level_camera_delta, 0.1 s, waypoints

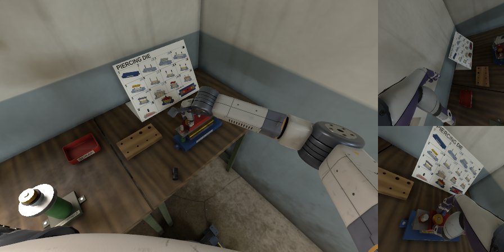R -2 529 465, -1 100 1, -37 -2 93, 31, tips 16 24 125, 24 69 125, 6 70 126, -9 42 56, -22 42 51. L -461 139 308, 0 100 0, -16 0 -99, 96, tips 15 12 123, 21 -106 124, 4 -106 125, -13 -107 122, -28 -104 102. Base. Head 9 51. Camera 1519, 0 77 63, 100 0 0

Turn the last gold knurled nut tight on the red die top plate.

R500500501501452500501t500500500i500501500m500500500r499499506l501497505 L500500500500500500500 B500500500 E499500
